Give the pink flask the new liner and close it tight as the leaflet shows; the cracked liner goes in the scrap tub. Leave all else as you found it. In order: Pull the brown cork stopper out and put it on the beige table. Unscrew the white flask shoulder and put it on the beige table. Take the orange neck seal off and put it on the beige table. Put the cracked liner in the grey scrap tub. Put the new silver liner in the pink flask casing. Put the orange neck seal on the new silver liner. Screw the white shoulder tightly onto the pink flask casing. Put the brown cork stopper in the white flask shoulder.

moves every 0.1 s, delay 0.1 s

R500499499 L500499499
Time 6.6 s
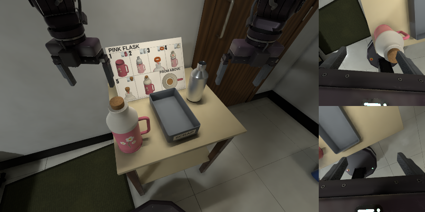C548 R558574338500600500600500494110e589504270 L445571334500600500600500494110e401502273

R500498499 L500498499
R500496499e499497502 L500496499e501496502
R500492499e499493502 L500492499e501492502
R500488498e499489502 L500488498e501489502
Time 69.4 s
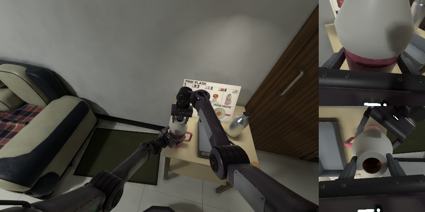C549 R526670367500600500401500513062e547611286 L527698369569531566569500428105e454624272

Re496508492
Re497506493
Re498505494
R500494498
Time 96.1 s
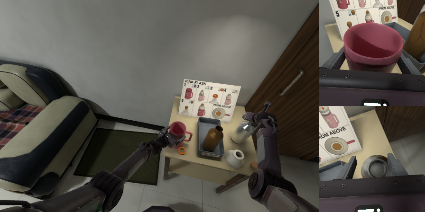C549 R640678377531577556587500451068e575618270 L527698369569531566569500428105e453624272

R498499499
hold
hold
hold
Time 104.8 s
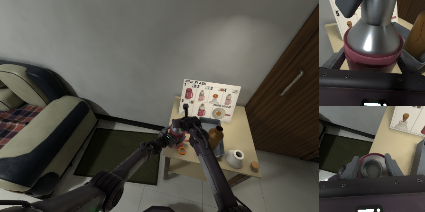C548 R525677374485577563598504518061e549631250 L527698369569531566569500428105e454624273

hold
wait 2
R501492492
R503484486
R505478480500499500500
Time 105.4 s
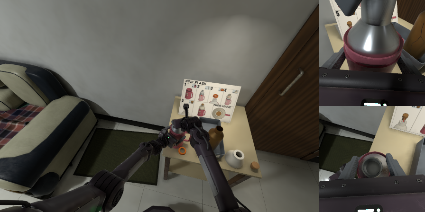C549 R525674371485577562598504519061e550632247 L527698369569531566569500428105e454624272

R507477476499498500500
R511484471498493499500
R515494467498488498517
R519505463497484497500
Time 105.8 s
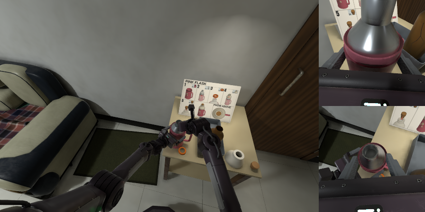C548 R530667359480578559596503528061e548633237 L527698369569531566569500428105e454624273

R521514461496481497500e476499490
R519526466496483497500
R513538474496487497500
R507545486497492498500
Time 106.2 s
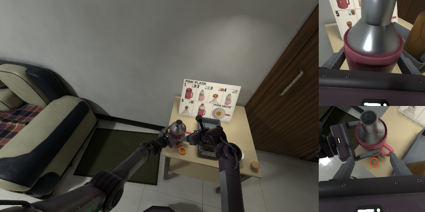C548 R538678345471582548586501551078e544633232 L527698369569531566569500428105e454624273

R503549494497497498500
R500550498498499498500
R499550499498499498500
R499548499498499498500
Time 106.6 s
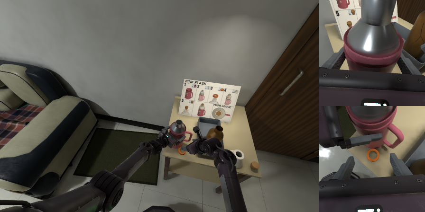C548 R539698344471585544584501554078e550633232 L527698369569531566569500428105e454624273

R500544499499500498500
R500533498499500498500e501499513
R499522498
R498510499
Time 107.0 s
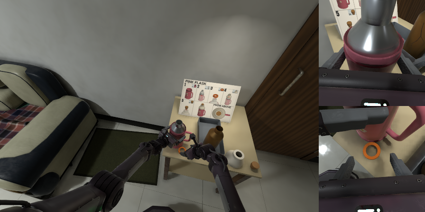C549 R539716344472586542584500555078e553633239 L527698369569531566569500428105e454624272

hold
hold
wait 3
R499499500
hold
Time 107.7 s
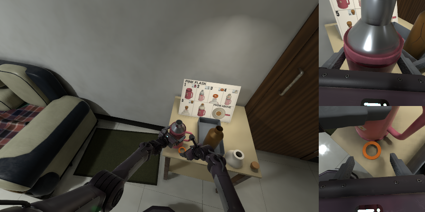C548 R539717344473587542584500554078e553633239 L527698369569531566569500428105e454624273

hold
hold
R497506502
R494514506
R493519509
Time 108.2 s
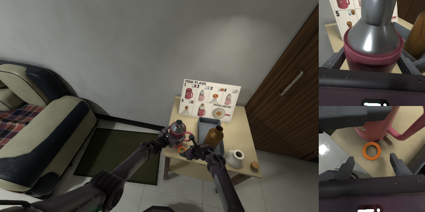C548 R538720345473587542584500554078e553632243 L527698369569531566569500428105e454624273

R492522510
R493519508
R495513505500500500464
R497506502
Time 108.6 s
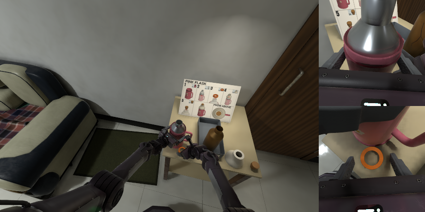C549 R536728349473587542584500555078e553631250 L527698369569531566569500428105e454624272

R498501501
hold
R499499499
hold
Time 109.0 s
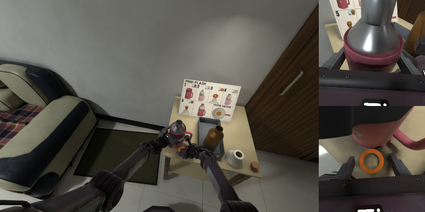C548 R535730350473587542584500554061e552630254 L527698369569531566569500428105e454624272

hold
hold
hold
R500490499
R500480498
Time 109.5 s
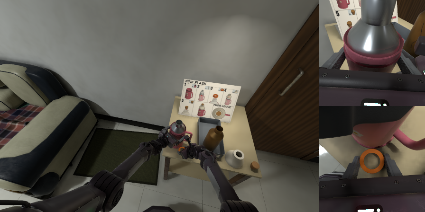C549 R535730350472587542584500554052e552630252 L527698369569531566569500428105e454624272

R499472498501500500500
R499465498503500501500
R499457499504500502500
R499452499505500503500
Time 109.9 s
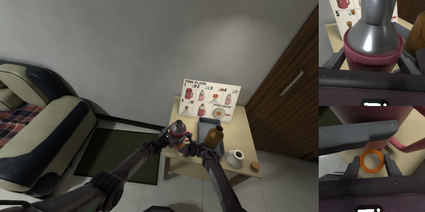C549 R535719350472586544584500554052e552632245 L527698369569531566569500428105e454624272

R499449499505500504500
R499449499505499504500e490501487
R499449499505499504500
R496445501507499505500
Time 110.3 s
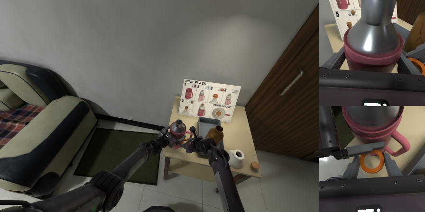C548 R535698350469581549584500554053e550633236 L527697370569531565569499428105e454624273

R497444502507500505500
R497447502506501504500
R496453506503505502500
R492458515499509500500
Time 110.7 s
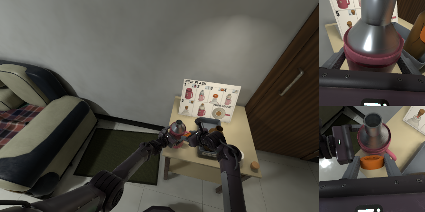C548 R535672351465574557585500553051e543633234 L527698369569531566569500428105e454624273

R487468527494515497500
R482478533489519495500
R483487529489518495500
R488492523491515497500
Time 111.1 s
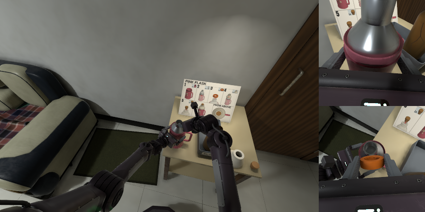C548 R529659363481582554595500532051e549632248 L527698369569531566569500428105e454624273

R493499514494510498500
R496504505497505499500
R498504500
R499501499500501500500
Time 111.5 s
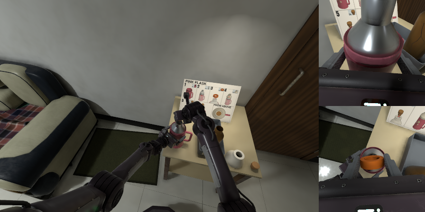C549 R526660368490587549598500519051e551630254 L527698369569531566569500428105e454624272

hold
R499499499
R500499497500500500507
R504499490501500500500
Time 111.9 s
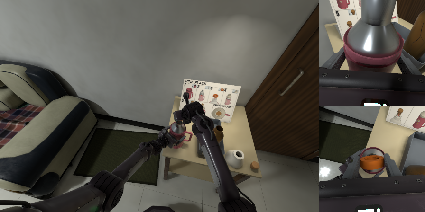C549 R526660369491587549598500518051e551630255 L527698369569531566569500428105e454624272

R510500480503501500500
R518501468504502501500
R524502460505503501500
R526506457506503501500
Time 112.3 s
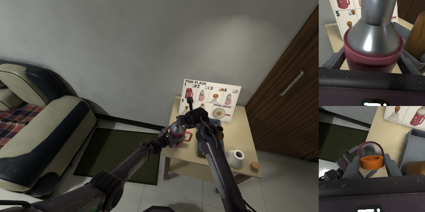C549 R532661358491584553599500516052e555633238 L527698369569531566569500428105e454624272

R526512458507503501500
R521525467508504501500
R516537479509505501500
R509546492508505500500
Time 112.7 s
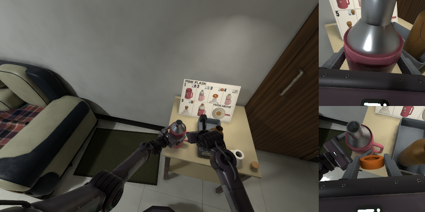C548 R542669343493578563599500511052e563630218 L527698369569531566569500428105e454624273

R503549503508504500500
R500550508507503500500
R498550510507503500500
R498550510507504500500
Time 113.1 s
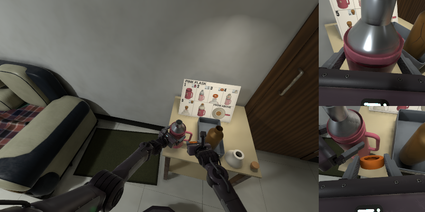C548 R544692344497570571600500505052e562631220 L527698369569531566569500428105e454624273

R498548510507504501500
R497545509506503500500
R497539508504502500500
R498530506502501500500
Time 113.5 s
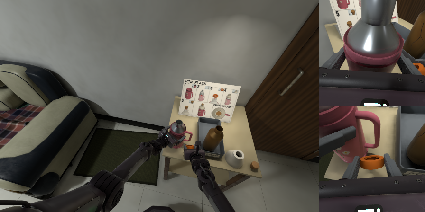C548 R544711348500563578600500500052e558632227 L527698369569531566569500428105e454624273

R498521504
R498516501
R499513498
R499508495
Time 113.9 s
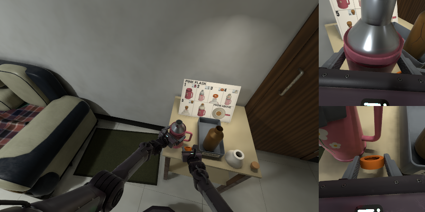C549 R544723350501562579600500499052e554633237 L527698369569531566569500428105e454624272

R499503493499500500500
R499502492494500500500
R500503492490500500500
R500506491487500500507
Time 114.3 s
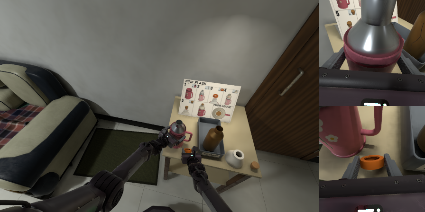C548 R544725348501566575600500499052e555633236 L527698369569531566569500428105e454624273

R500507490486500500500
R500508492486500500500
R500507494486500500500
R500508495487500500500
